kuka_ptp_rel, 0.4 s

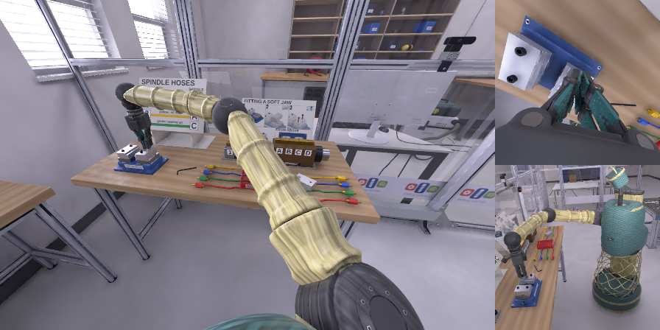R joints 109 21 71 50 111 92 -116, 988 -184 115, 0 0 -100, -60 -80 0, 4. Torso joints 415. Base. Head -42 34. Camera 116 -60 482, 62 -55 -56, -67 -74 0

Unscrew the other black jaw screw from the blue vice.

PTP_REL {A1 -0.88, A2 0.12, A3 2.16, A4 -0.21, A5 -1.81, A6 0.85, A7 -28.76}
GRIP(15.5)
